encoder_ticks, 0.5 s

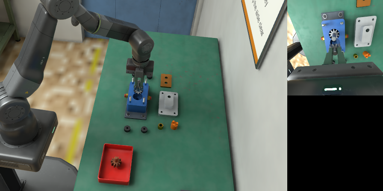R joints -40 40 82 0 58 -53, 500 278 147, 0 0 -100, 100 5 0, 13. Torso joints 513. Base. Camera 591 -696 1175, -4 66 -75, 99 14 6
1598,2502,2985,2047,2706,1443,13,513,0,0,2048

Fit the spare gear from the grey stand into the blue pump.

1599,2547,3008,2047,2636,1443,0,513,0,0,2048
